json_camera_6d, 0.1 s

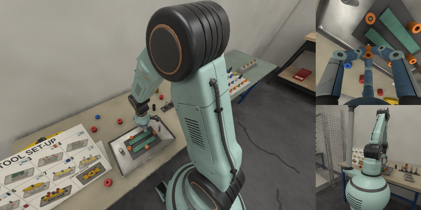R -84 132 697, 0 63 77, -69 56 -46, 14, tips 0 -14 146, 13 7 146, -14 8 146. Base. Camera 694, 0 -64 -77
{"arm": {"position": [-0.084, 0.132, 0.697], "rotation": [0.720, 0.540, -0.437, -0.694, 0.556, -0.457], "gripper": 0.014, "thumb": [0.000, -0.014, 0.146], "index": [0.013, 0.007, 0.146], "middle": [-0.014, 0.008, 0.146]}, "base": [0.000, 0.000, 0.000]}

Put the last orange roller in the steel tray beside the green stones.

{"arm": {"position": [-0.085, 0.135, 0.697], "rotation": [0.720, 0.538, -0.438, -0.694, 0.554, -0.460], "gripper": 0.001, "thumb": [0.000, -0.004, 0.141], "index": [0.000, -0.001, 0.139], "middle": [0.001, 0.000, 0.138]}, "base": [0.000, 0.000, 0.000]}
